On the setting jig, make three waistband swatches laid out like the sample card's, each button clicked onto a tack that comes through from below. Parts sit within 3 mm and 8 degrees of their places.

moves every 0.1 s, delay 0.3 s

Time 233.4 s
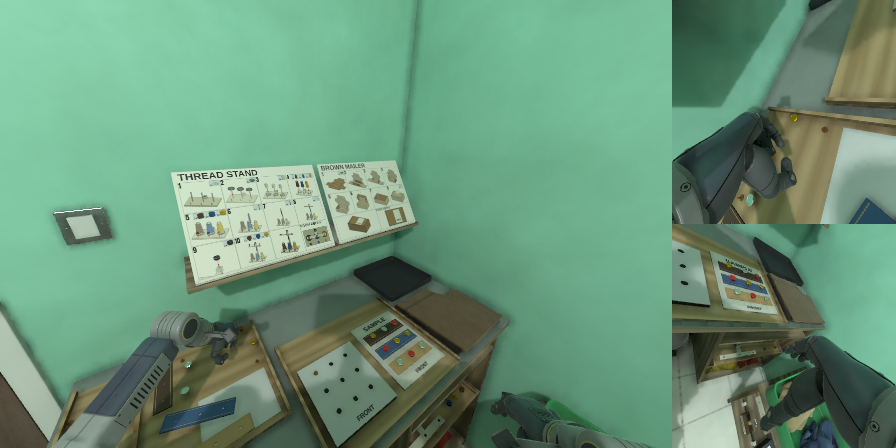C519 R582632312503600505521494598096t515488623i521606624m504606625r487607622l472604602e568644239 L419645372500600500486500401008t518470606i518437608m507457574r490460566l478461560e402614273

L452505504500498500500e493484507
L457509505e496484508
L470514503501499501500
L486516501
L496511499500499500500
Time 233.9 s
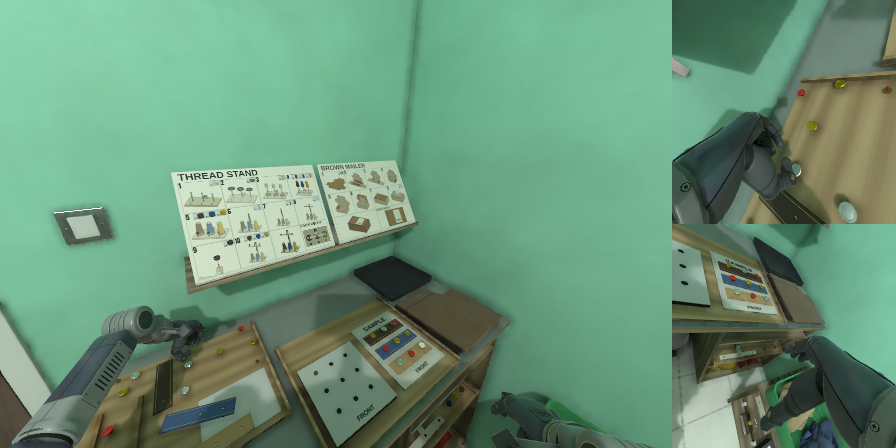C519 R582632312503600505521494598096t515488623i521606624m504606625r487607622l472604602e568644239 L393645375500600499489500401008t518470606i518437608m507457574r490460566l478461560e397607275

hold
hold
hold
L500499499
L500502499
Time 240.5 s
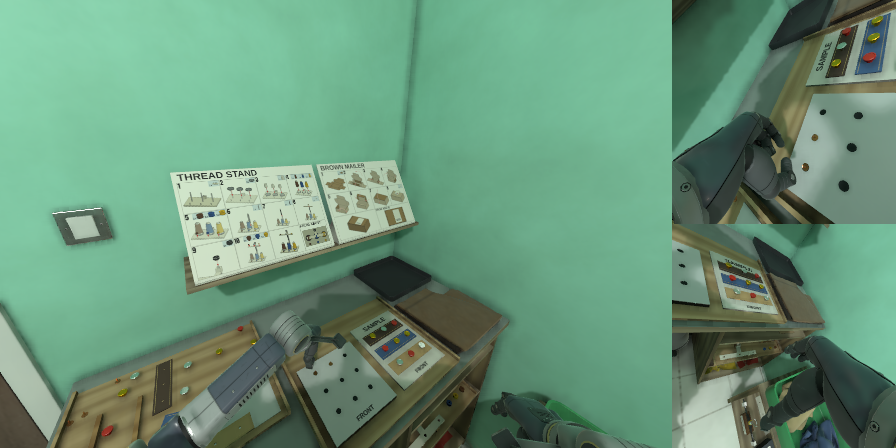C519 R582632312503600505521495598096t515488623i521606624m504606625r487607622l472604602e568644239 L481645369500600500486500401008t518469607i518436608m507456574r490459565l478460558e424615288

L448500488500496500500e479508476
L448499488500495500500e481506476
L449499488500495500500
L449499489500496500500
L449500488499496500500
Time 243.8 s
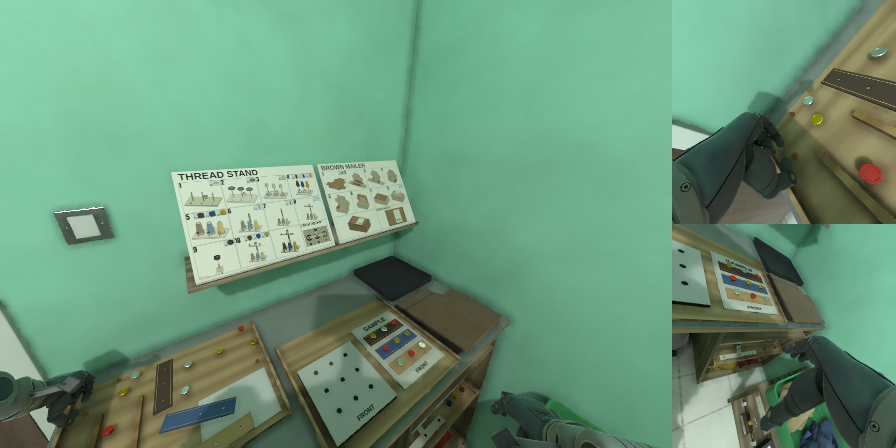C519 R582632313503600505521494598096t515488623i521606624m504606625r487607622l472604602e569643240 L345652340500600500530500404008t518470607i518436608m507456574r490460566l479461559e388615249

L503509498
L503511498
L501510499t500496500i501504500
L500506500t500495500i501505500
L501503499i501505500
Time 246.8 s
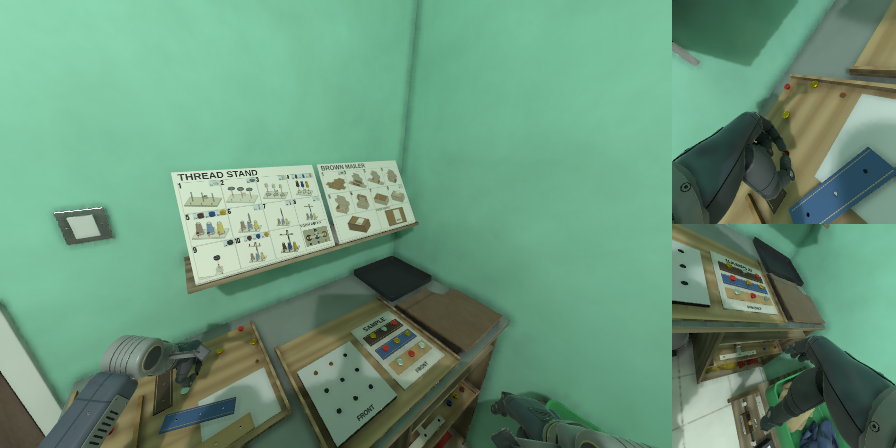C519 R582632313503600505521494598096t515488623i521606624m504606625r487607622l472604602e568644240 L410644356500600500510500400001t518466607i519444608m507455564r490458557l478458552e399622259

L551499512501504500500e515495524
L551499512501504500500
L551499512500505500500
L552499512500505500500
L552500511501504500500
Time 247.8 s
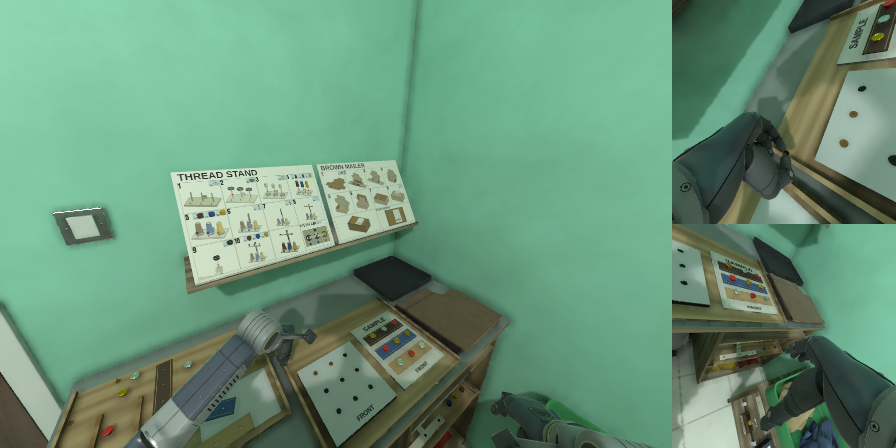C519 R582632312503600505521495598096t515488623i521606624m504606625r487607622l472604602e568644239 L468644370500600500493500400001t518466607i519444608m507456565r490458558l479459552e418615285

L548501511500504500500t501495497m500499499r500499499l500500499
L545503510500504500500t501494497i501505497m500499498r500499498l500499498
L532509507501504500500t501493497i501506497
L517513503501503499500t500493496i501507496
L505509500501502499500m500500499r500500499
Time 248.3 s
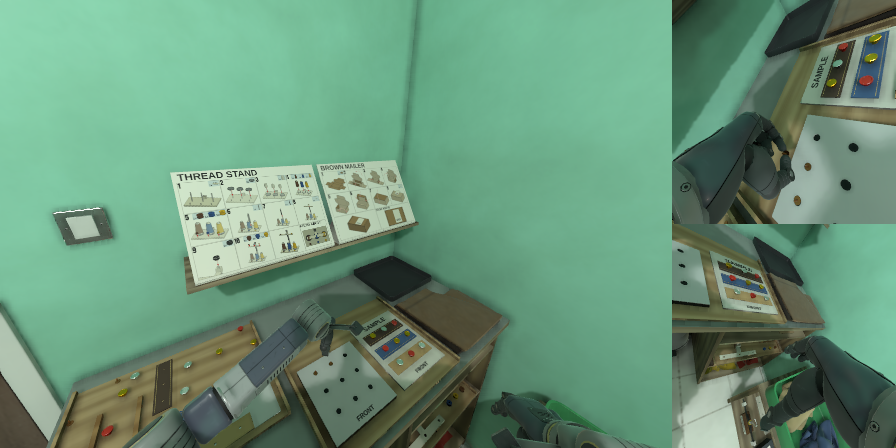C519 R582632312503600505521495598096t515488623i521606624m504606625r487607622l472604602e568644239 L494644377500600500486499401001t518466607i519444608m507456565r490458558l478459553e437607297

L500502499t500495497i501505497
Lt500497498i501503498
Lm500500501r500500501l501501501
Lm500501502
Lr500501502l500501502
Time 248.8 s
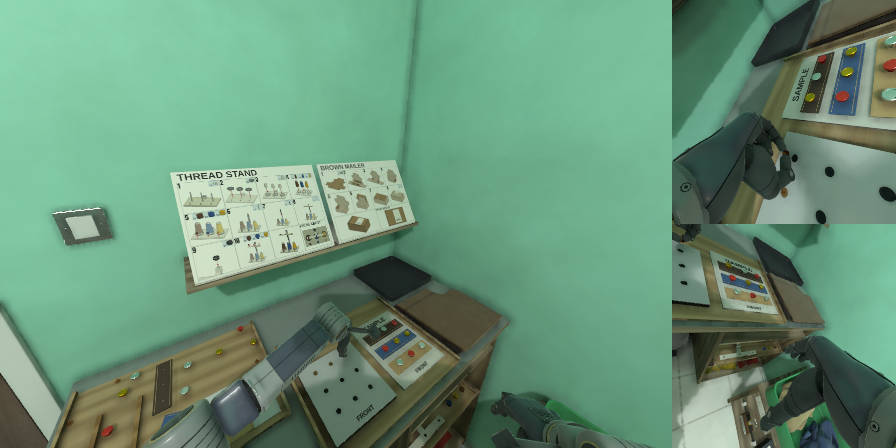C519 R582632312503600505521495598096t515488623i521606624m504606625r487607622l472604602e568644239 L507649379500600500481500402001t518466606i519444608m507455563r490457556l478458551e445606298

L498500499
L497500499
hold
hold
hold
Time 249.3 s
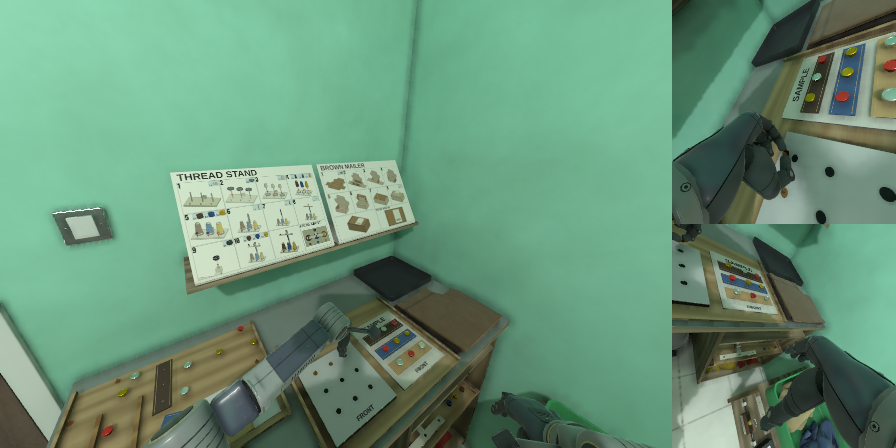C519 R582632312503600505521495598096t515488623i521606624m504606625r487607622l472604602e568644239 L507649379500600500481500402001t518466606i519444608m507456565r490458558l478459553e445606298

L500504497
L500510497
L500512498
L500510498t500498499i500502499m500500501
L499506498t500499500i500501500
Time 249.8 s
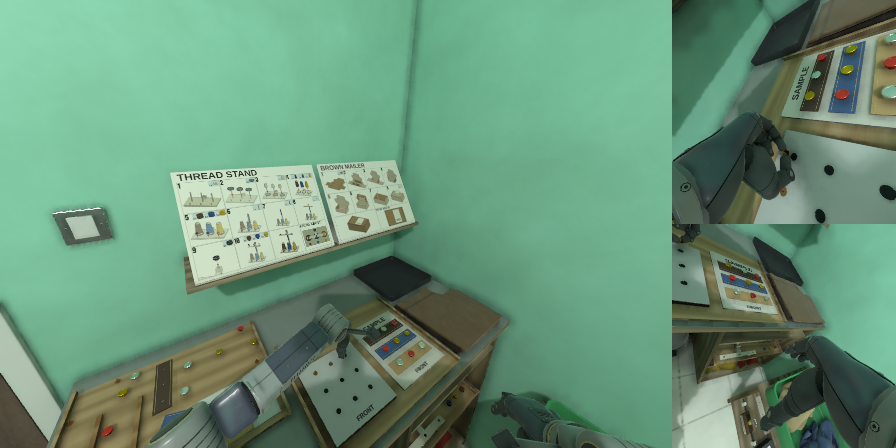C519 R582632312503600505521495598096t515488623i521606624m504606625r487607622l472604602e568644239 L506650379500600500481500402001t518466606i519444608m507456565r490458558l478459553e445606298

L499502499t500501500i500499500m500500499
Lt500503500i500498500m500500499
Lt500504500i500496500
Li499494500m500501504r500500502l501501502
Li499495500m500500506r500500504l501501504
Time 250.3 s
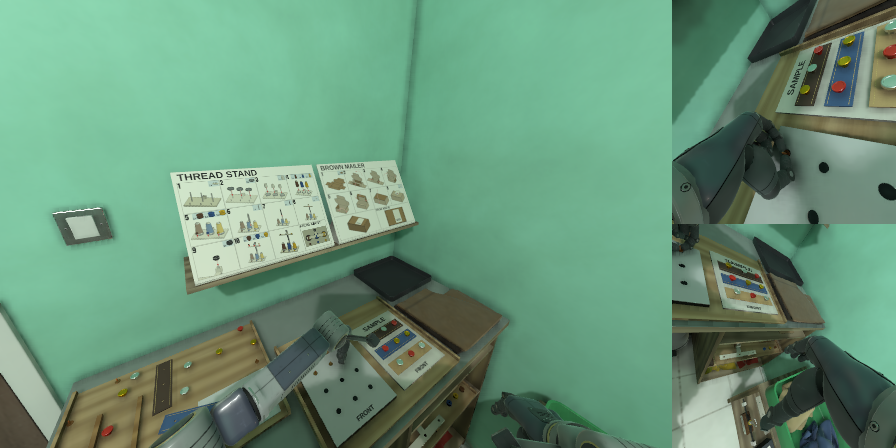C519 R582632312503600505521495598096t515488623i521606624m504606625r487607622l472604602e568644239 L506654379500600500481500402001t518466606i519444608m507456565r490458558l478459553e445608297

L499498499m500500506
L498489499500501500500m499500505r500500503l500501504
L494480498500503500500t499504500i499496500l500500502e491493504
L479479496501505501500t499512501i499488499m500500502r500500502l500500502e477497500
L463483493501507501500t497513501i498486499
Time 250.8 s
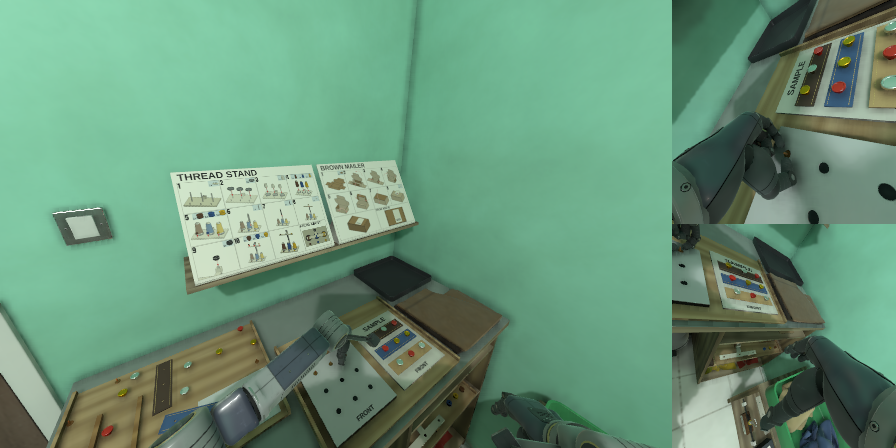C519 R582632312503600505521495598096t515488623i521606624m504606625r487607622l472604602e568644239 L506654379500600500481500402008t518470606i518437608m507456570r490458562l479461556e445608297

L453489491500508501500t498509501i499490500m500500501r500501501
L449494491500509501500t499504500r500501501
L448498491500509501500
L448500491500508501500t501501499r500501501e466507481
L449500491501508501500e468505480
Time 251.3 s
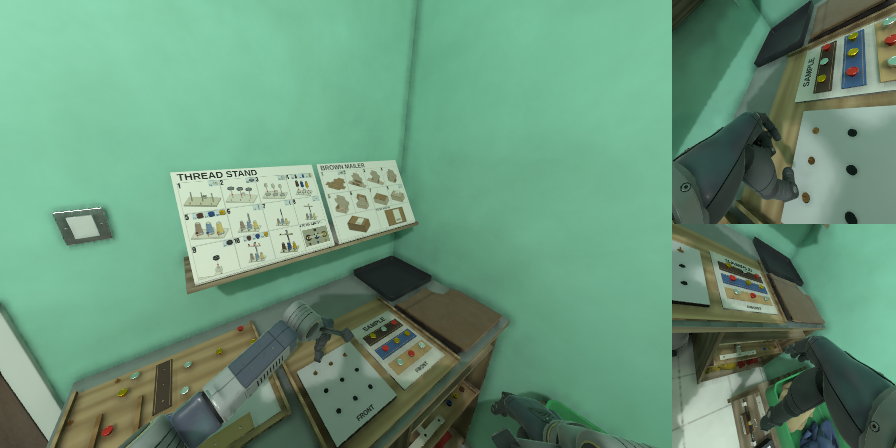C519 R582632312503600505521495598096t515488623i521606624m504606625r487607622l472604602e568644239 L489645376498600502469501405028t515483608i516423607m506457574r490459565l478461559e432609295

L449499491501508501500e472505480
L449500491500508501500e475504481
L448499491500509501500e477502482
L448499491500509501500e480500482
L449500491501508502500e482499484
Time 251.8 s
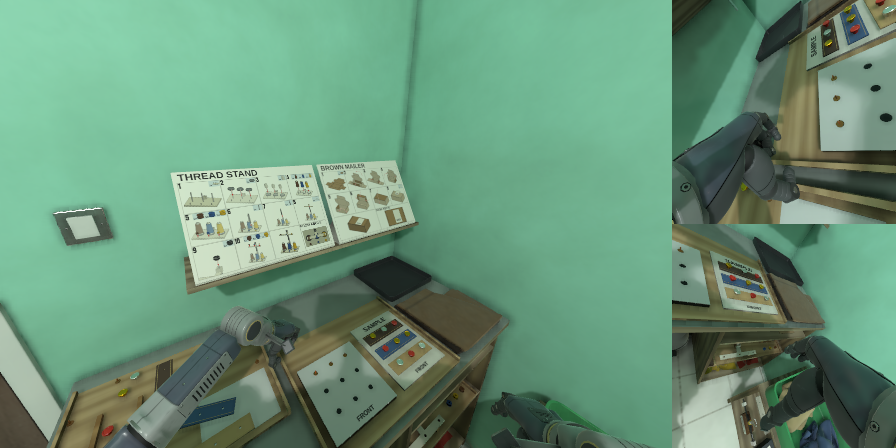C519 R582632312503600505521495598096t515488623i521606624m504606625r487607622l472604602e568644239 L460645372497600503454502411029t516484607i516422608m506457574r490460566l478461559e413614283

L449500491501508502500e483498486
L449499491500508501500e485496488
L449499491500508501500e486494490
L448500491501509502500e487492492
L448500491501509502500e488490495
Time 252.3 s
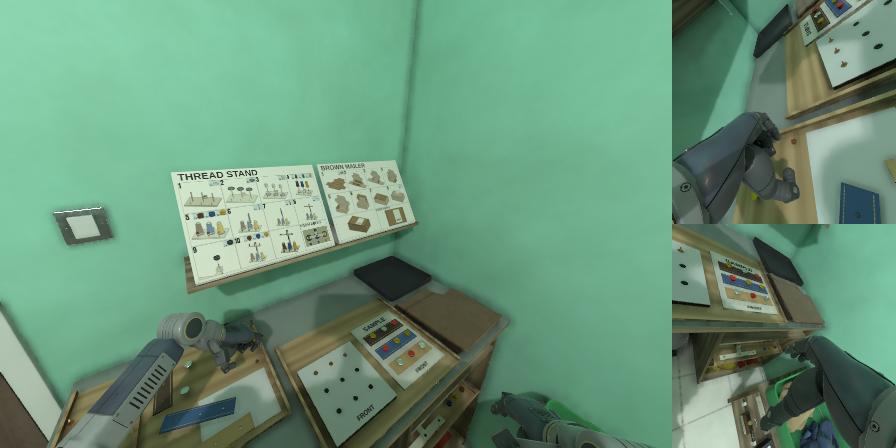C519 R582632312503600505521495598096t515488623i521606624m504606625r487607622l472604602e568644240 L431645367495600505440501420029t516484607i516422608m506457574r490460566l478461559e402614273

L449499491501508501500
L449499491501508501500
L450501491500509502500
L453504492500509502500
L458508493501508501500
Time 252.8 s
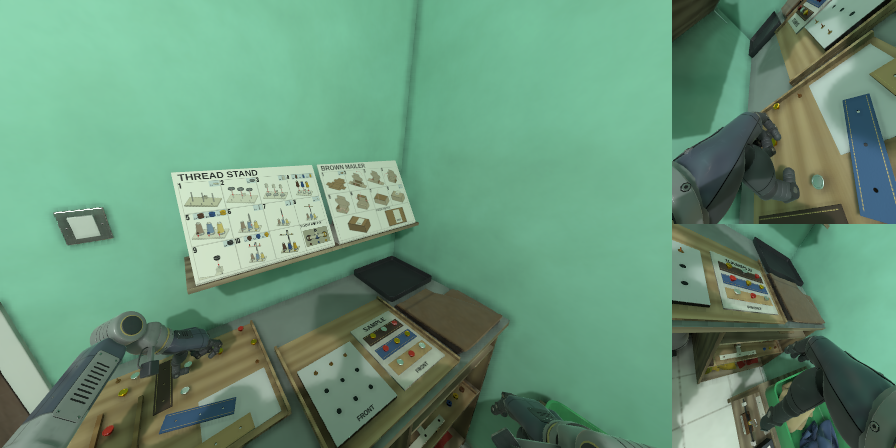C519 R582632312503600505521494598096t515488623i521606624m504606625r487607622l472604602e568644239 L402645363495600508428502431029t516484607i516422608m506457574r490460566l478461559e395610269

L471514495501507501500
L485517496501506502500
L494511498
L500503499500501501500
hold
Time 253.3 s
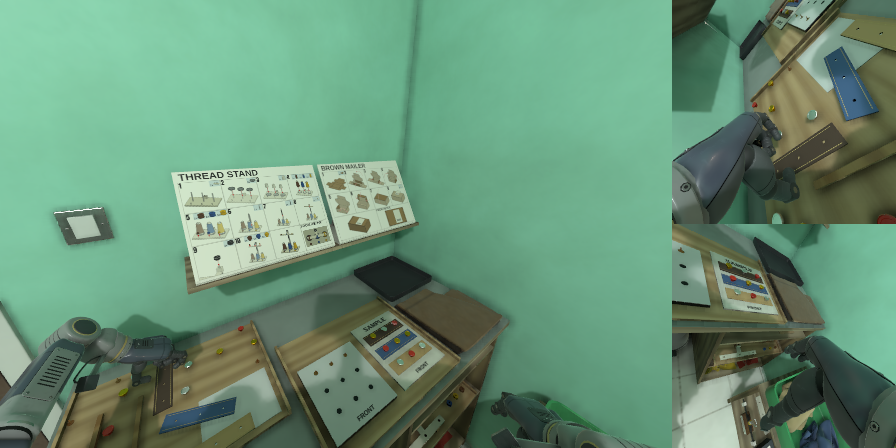C519 R582632312503600505521494598096t515488623i521606624m504606625r487607622l472604602e568644239 L381650360494599510418501442029t516484607i516422608m506457574r490460566l478461559e392602273

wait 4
L501499499
hold
hold
L502505500
L503510502
L502511501
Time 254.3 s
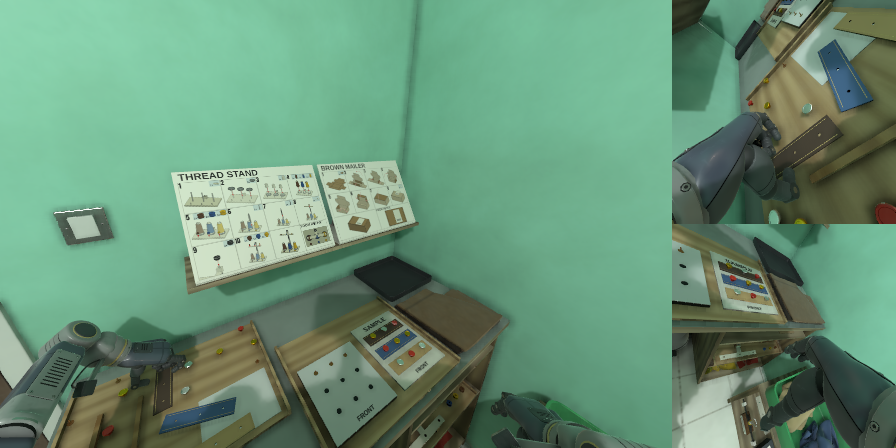C519 R582632312503600505521494598096t515488623i521606624m504606625r487607622l472604602e568644239 L380652360493599510417500444029t516484607i516422608m506457574r490460566l478461559e393601274

L501509500t500496500i500504500
L501506499t500495500i500505500
L501502499i500505500
Lt500499500i500505500
L499502498t500502500i501505500
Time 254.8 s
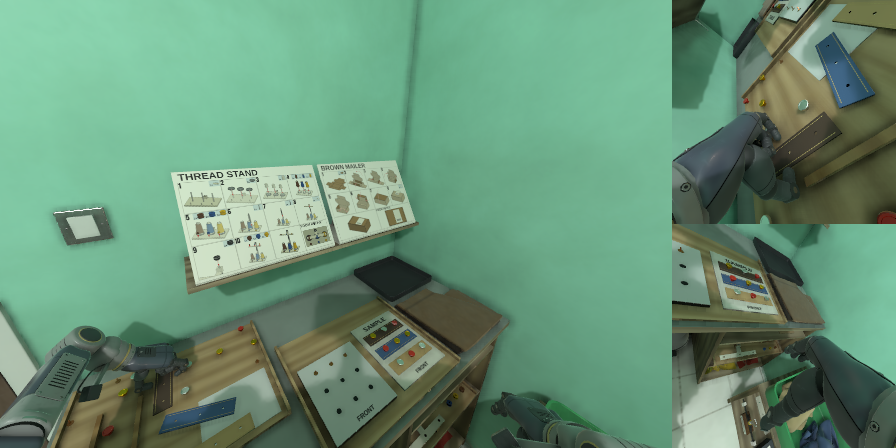C519 R582632312503600505521495598096t515488623i521606624m504606625r487607622l472604602e568644239 L381657360493599510417500444028t516483607i516423608m506457574r490460566l478461559e394602276

Li501505500
L499501498i501505500
Li500505500
Lt500499499i500501500
Lt500495499i500502499m500500499r500500499l500500499
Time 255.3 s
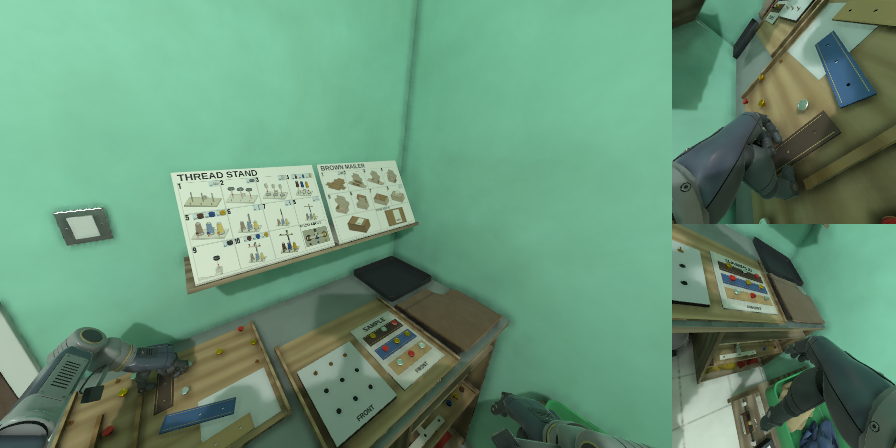C519 R582632312503600505521494598096t515488623i521606624m504606625r487607622l472604602e568644240 L381658361493599511417500444023t516481607i517428607m506457574r490460566l478461559e394602276

L499501498i500503499m500500497r500500497l501500497
L499499498
L500490498t500496499i501506499m500500497r500500497
L502479499500498500500t500495498i501508498m500500497r500500497l500500498e493497493
L514473501500491500500t500494498i501509497m500500497l500500498
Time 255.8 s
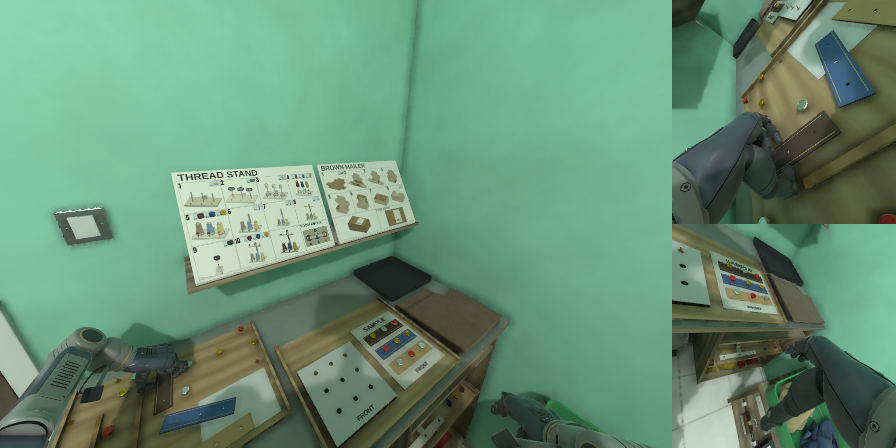C519 R582632313503600505521494598096t515488623i521606624m504606625r487607622l472604602e568644240 L381658361493599510417500444022t516480607i517430607m506457573r490460565l479461558e395602276

L528473502500485500500t500497499i501506498m500500497r500500497l500499498
L540480502500483500500i501505499m500500497r500499498l500499498
L548487503500482500500i501506498
L552493504500481499500t500496498m500499498r499499499l500499499e507517491
L553496505500481499500t500495498i501507497m500499498r499499498l500499498
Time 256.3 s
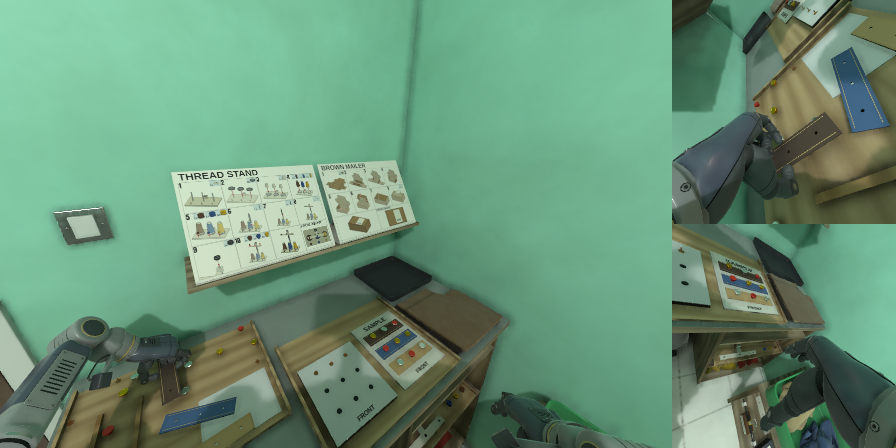C519 R582632312503600505521494598096t515488623i521606624m504606625r487607622l472604602e569644239 L387647361492599509425500434021t516480607i517430608m506457568r490460560l479460555e392605270

L553498504501482499500t500494498i501508497
L553499504501481500500m500499498r500499498
L552499504500481500500r500499499
L552499505500481499500e517503518
L552500504500481499500r500499499
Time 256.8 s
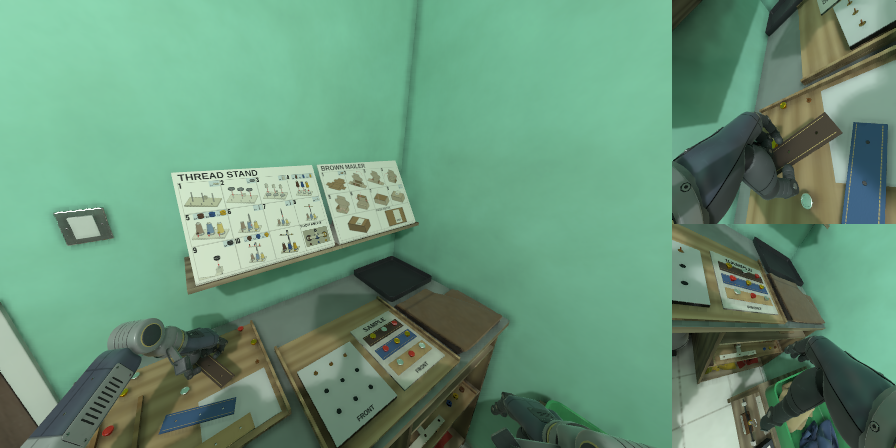C519 R582632312503600505521495598096t515488623i521606624m504606625r487607622l472604602e568644239 L414644363489599506452500412022t517480607i517430608m506456564r490459558l478459552e396615265

L552499504500481500500
L551499504500481500500
L551499504500481500500
L551499504500481500500e535490531
L551499504500481500500e538487531
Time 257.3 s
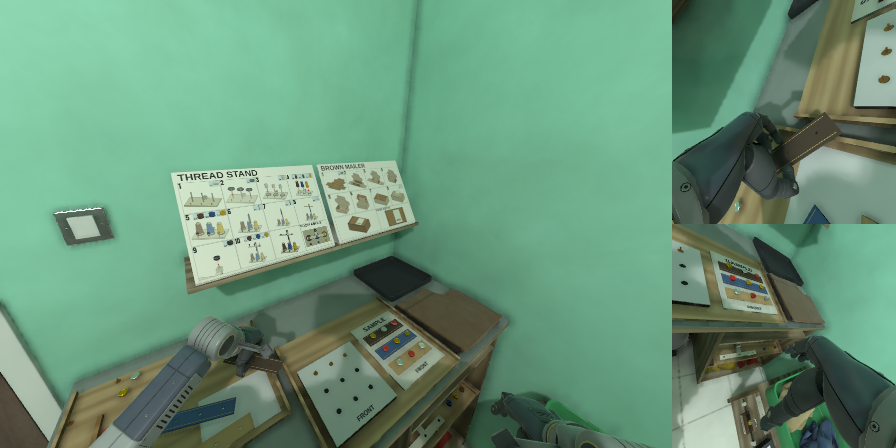C519 R582632312503600505521495598096t515488623i521606624m504606625r487607622l472604602e568644239 L443644366488599502487500401022t517480607i517430608m506455563r490458556l478459551e407618275

L551499504500481500500e544486529
L551499504500481500500e550485525
L550500504501482500500e553483521
L547502503501482500500e554481516
L535506502500483500500
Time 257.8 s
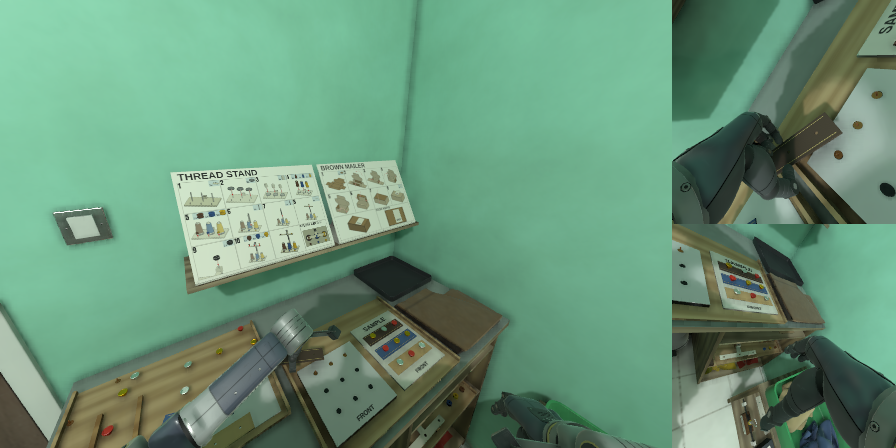C519 R582632312503600505521495598096t515488623i521606624m504606625r487607622l472604602e568644239 L472644368488599497523500403022t517480607i517430608m506455563r490457556l478459551e428612292

L521511501500486499500
L509510500501491499500t499495498
Lt499497498i501506497
Li501505498m500501501r500500501
Lm500501502r500500502l500500501
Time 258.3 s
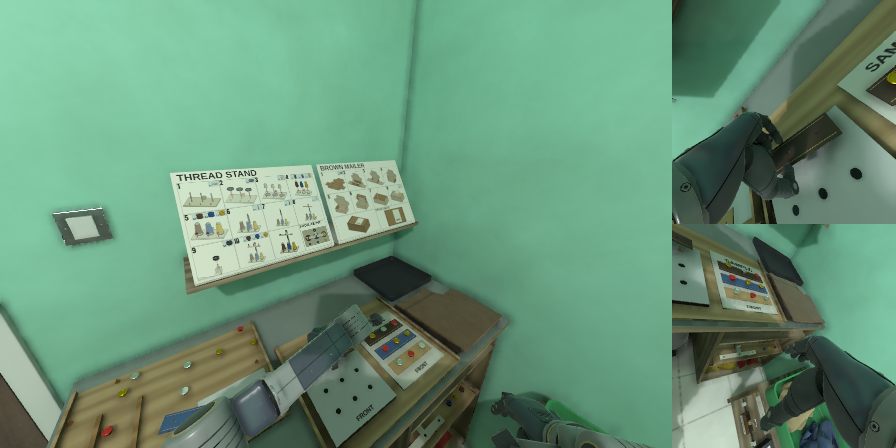C519 R582632312503600505521495598096t515488623i521606624m504606625r487607622l472604602e567644239 L493647370489599493553500415022t517480607i517430608m506455563r490457556l478459551e454604299

Lt499498499m500501503l501501502
Lr500501502
hold
hold
L498499499
